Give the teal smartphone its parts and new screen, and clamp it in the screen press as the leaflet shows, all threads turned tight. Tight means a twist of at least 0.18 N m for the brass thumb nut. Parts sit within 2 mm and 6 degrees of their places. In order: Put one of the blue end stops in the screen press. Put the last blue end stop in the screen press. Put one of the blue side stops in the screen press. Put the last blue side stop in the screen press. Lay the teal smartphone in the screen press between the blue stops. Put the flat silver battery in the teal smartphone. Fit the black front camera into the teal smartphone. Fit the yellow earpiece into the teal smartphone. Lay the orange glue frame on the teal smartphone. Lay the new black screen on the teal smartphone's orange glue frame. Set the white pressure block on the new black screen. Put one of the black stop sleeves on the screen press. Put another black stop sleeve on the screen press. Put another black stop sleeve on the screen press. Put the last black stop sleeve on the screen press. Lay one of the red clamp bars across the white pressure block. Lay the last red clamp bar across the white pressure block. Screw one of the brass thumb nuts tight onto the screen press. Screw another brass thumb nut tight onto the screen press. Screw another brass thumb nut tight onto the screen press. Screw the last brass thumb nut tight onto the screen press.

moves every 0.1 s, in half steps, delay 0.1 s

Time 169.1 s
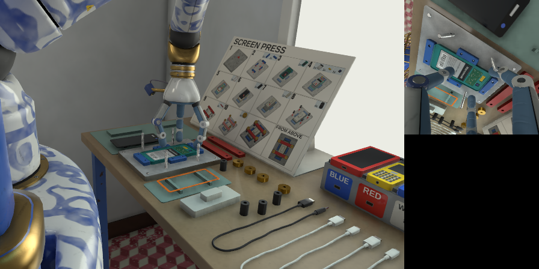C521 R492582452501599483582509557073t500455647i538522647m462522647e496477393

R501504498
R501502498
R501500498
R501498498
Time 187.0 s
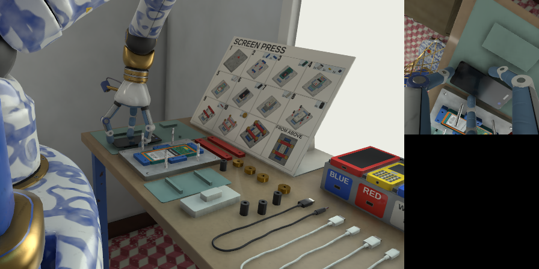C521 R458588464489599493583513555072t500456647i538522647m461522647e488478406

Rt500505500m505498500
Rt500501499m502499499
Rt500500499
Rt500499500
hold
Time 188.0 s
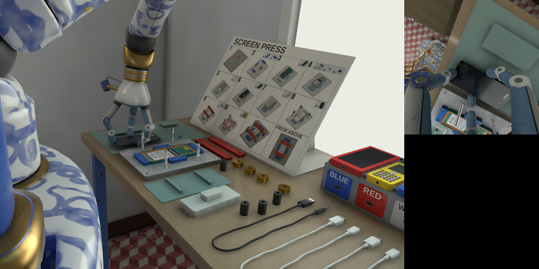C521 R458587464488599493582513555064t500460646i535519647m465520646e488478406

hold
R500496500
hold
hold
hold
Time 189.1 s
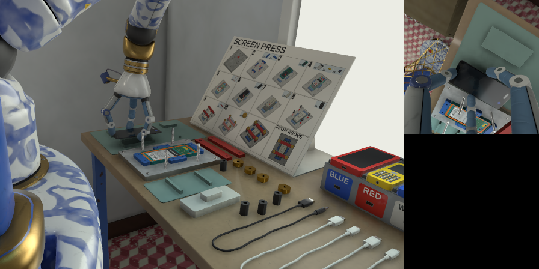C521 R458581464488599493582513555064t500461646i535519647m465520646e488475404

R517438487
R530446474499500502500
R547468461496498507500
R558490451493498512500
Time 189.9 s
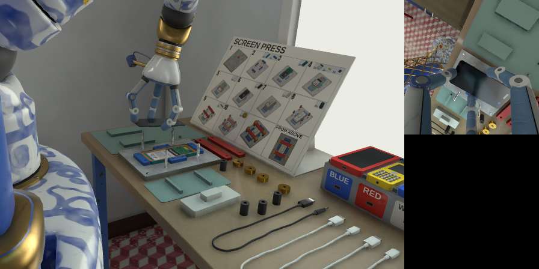C521 R476570449478597488580525555064t500461646i535519647m465520646e496471386

R534538469
R520542483
R506536494
R502524499
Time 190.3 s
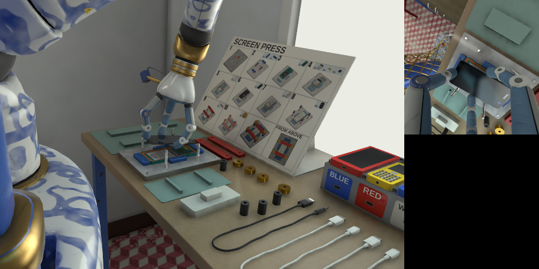C521 R482578443475596486578529555064t500461646i535519647m465520646e501476381

R500512500
hold
hold
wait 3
R500504500
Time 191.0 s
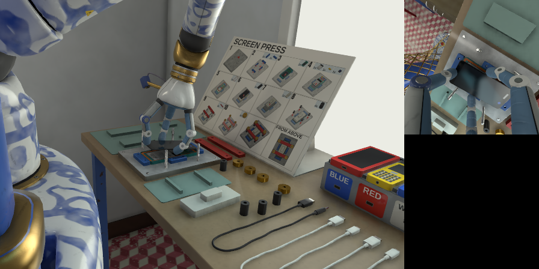C521 R482580443475596486578529555064t500461646i535519647m465520646e502478382

R499508498
R498508499
R498506501
R500504500
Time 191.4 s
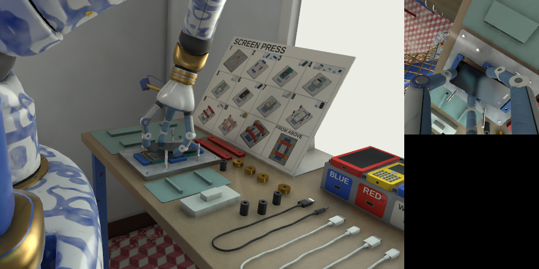C521 R482582443475596486578529555064t500461646i535519647m465520646e502478382

hold
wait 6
Rt500498500i500501499m500501500
Rt500497500i501502499m499501500
Ri502502500
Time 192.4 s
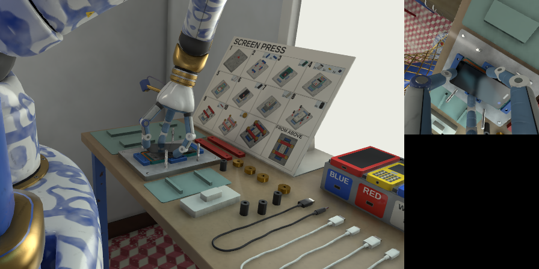C521 R482582443475596486578529555064t500460646i535520647m465520646e502478382

Rm499501500
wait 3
Rm499501501
hold
hold
R501498502t500505500i495497500m504498500
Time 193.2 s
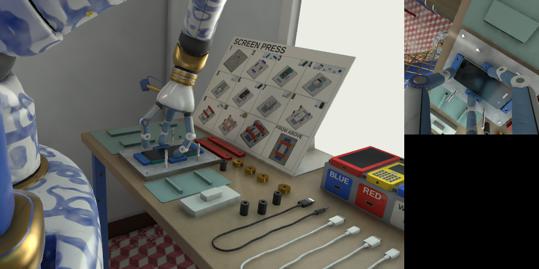C521 R482582443475596486578528555068t500458646i537521647m464521647e502478382

R502496501501500498500t500511501i490494500m509495500
R505496503506500492500t500511501i489494500m511494500
R506498505510500484500t500512500i489494500m511494500
R507502504511500480500t500503499i496498499m503498499
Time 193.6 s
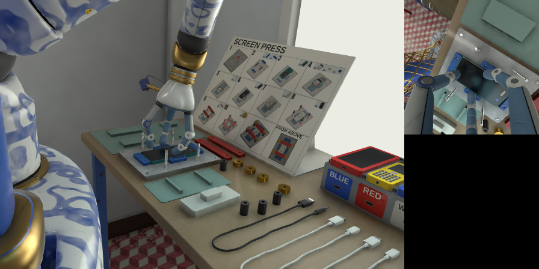C521 R483582443479597489579524556047t500469647i527516647m472516647e501477382

R507504504512500478500t500510496i488493495m512493495
R507502504512500478500t500504500i497498500m504498500
R506502505513500479500t500506499i493496498m507496498
R506502505509500487500t500497502i503501502m497502502
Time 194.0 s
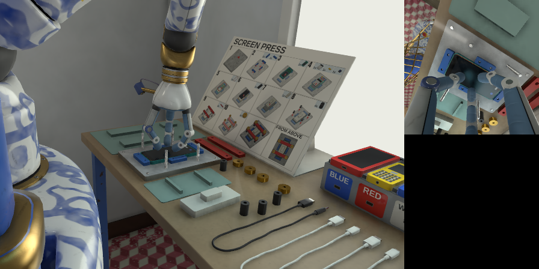C521 R485582445495600497582506557029t500477645i519511645m481511645e497470382

R504502505506500492500t500502499i497498499m503498499
R503500503t500498501i503501502m497501502
hold
hold
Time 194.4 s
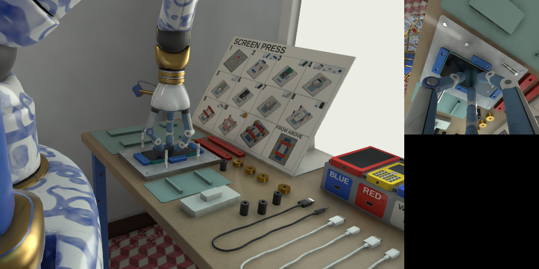C521 R486582446500600501582499558029t500477646i519511646m481511646e494467383

hold
R499506498
R499510498
R500510500
hold
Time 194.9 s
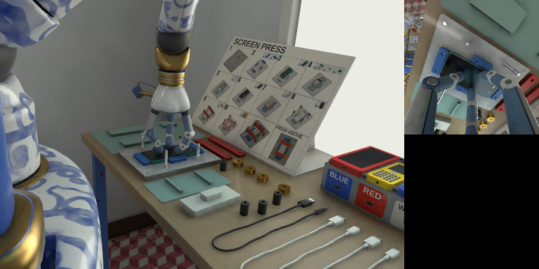C521 R486584445500600501582499557032t500476646i520511647m479512647e494467383

R501504502i500501500m500501500
R501504504
hold
R501504504i501501500
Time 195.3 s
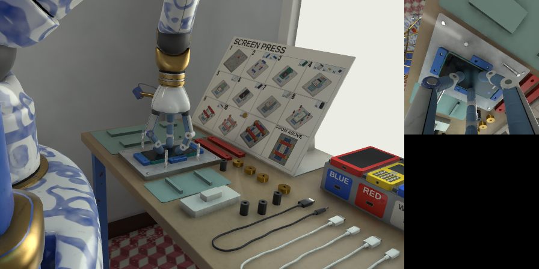C521 R486584446500600501582499558031t500476646i520511646m479511646e495468384

hold
Rt500500501i501501501
Ri501501501m500502501
R501500502m499502501
R501494502
R500488500i501501500
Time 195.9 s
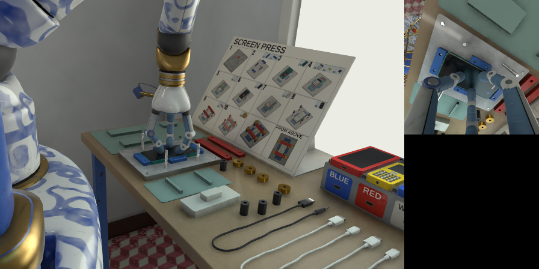C521 R486584446500600501582500558032t500476647i521512647m480512646e495468384

Rm500499500
R500496500i500499500
Ri499499500
hold
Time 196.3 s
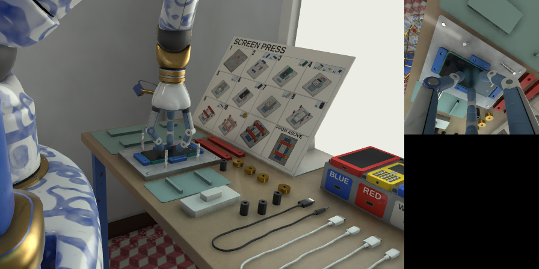C521 R486582446500600501582499557033t500476647i521512647m479512647e494467383

hold
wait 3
R501480498
R504462493
R513458469
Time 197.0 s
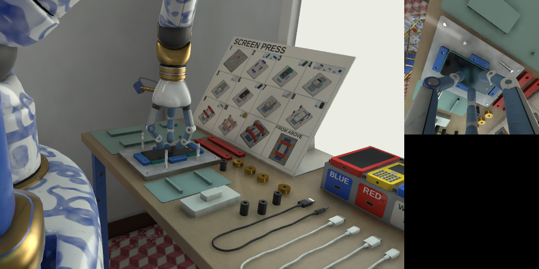C521 R486579446500600501582499557032t500476647i521512647m479512647e494466382

R527464444
R538480419500498500500
R546498404500496500500
R549506399498496501500
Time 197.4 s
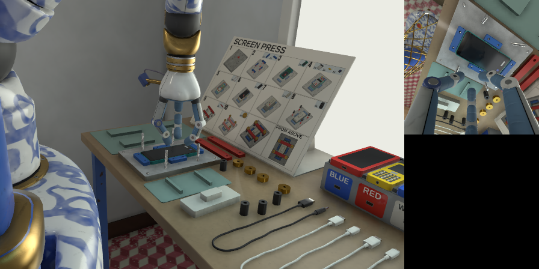C521 R493573432500600502581499558032t500476647i521512647m479512647e492460370

R548506397498496501500
R546506398498496501500
R545508401498496501500
R540516412
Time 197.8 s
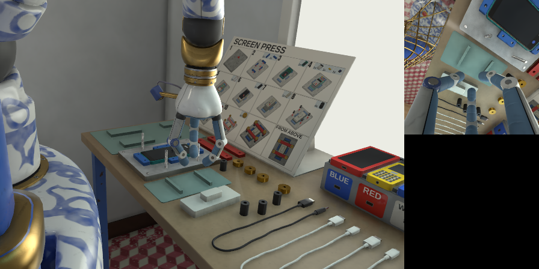C521 R503575410500600502579499561032t500476647i521512647m479512647e491457352

R533524429
R521530458
R508530485500498500500
R501518498
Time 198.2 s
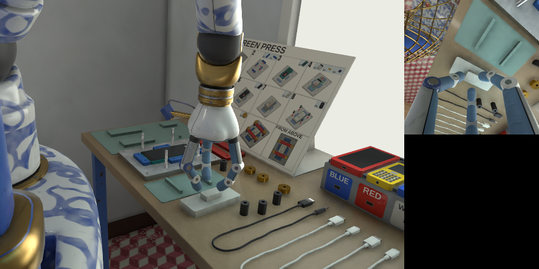C521 R509580398499600501579500561032t500476647i520512647m479512647e491459342

hold
hold
hold
hold
hold
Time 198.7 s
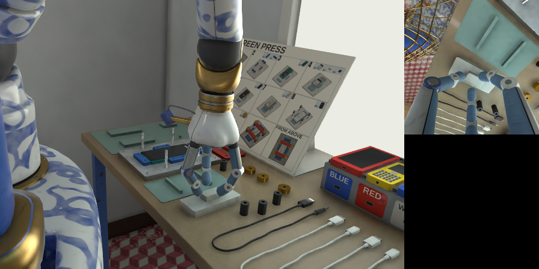C521 R509582397499600501578500562032t500476647i520512647m479512647e492460343

hold
R500508500
R500516500
R500518500
R500514500
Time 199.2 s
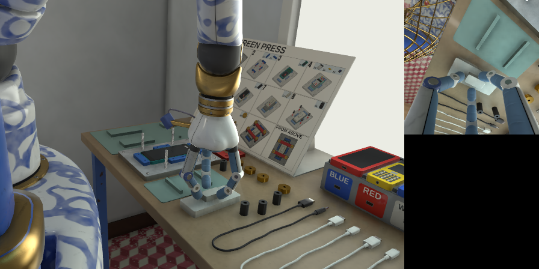C521 R509584397499600501578500562032t500476647i520512647m479512647e493461343

R500508500499500498500
hold
hold
Rt500504500i497499500m503498500
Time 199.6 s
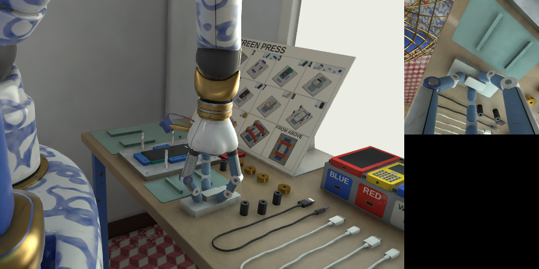C521 R509585397500600501578499562032t500476647i520512647m479512647e494462344

Rt500506500i495497500m505497500
hold
Rt500506500i495497500m505497500
Rt500506500i499500500m501500500
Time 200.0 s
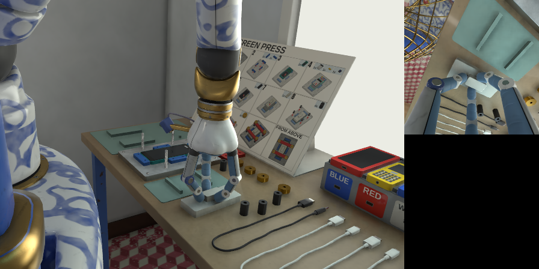C521 R509585397500600501578499562023t500482647i517510647m483510647e494462344

Rt500502499i497498499m503499499
Rt500504497i492495496m507496496
Rt500507496i488493494m512493494
R500498500t500508496i488493494m512493494
R499482502
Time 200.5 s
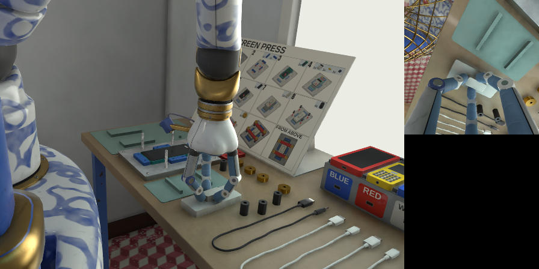C521 R509585397500600501578499562019t500484646i516509647m484509646e494462344

R496464507i489495494
R486452523
R476448545
R465456571498502501500
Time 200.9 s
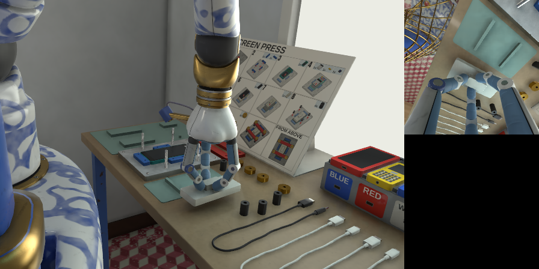C521 R507579400500600501578499562018t500484646i515508646m484508646e490458344

R456468589500504500500
R450476597
R450478597500504500500
R450478597
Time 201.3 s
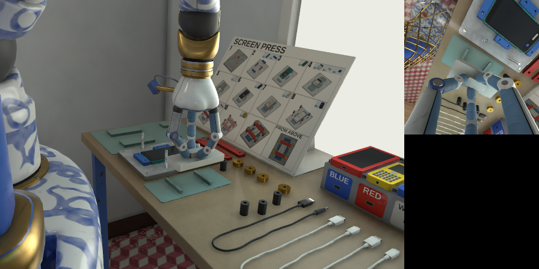C521 R499571417501600501580499560018t500484646i515508646m484508646e489455355

R451480594501504502500
R455490587
R462506574502502499500
R472530552
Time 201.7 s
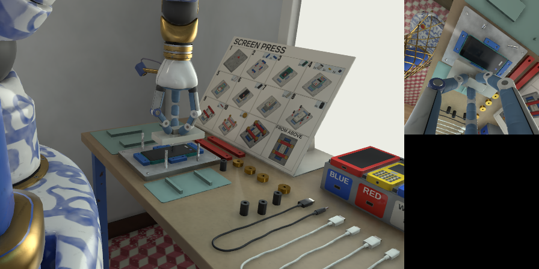C521 R489568437500600500581500558018t500484646i515508646m484508646e490458371

R483546528
R493546511
R499534502
R500516500
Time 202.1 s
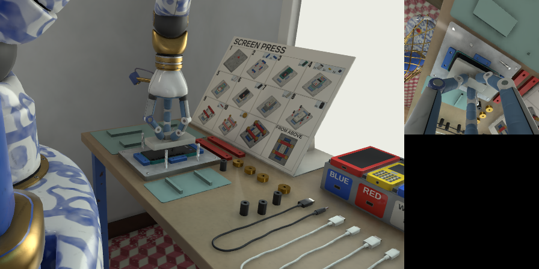C521 R484576445500600500582500558018t500484646i515508646m484508646e492463381

Rm512495495
hold
R502500499
hold
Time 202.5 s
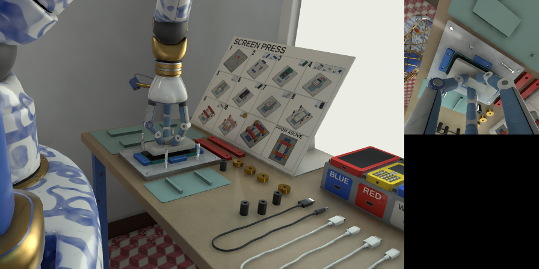C521 R484578445500600501581499558018t500484646i515508646m484509646e492464382

hold
hold
Ri488496495m512495494
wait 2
R498500499
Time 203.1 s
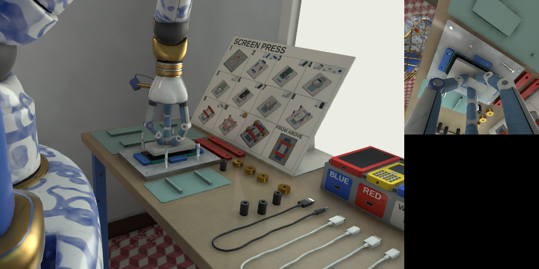C521 R485578445500600501581499558019t500484646i516509646m484509646e492464381

R495502497499500498500
R497506497
R499510498
hold
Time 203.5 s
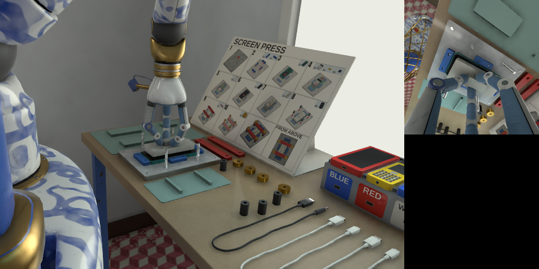C521 R484579444501600501581499558019t500484646i516509646m484509646e492464382

hold
hold
R498492501
R498486501
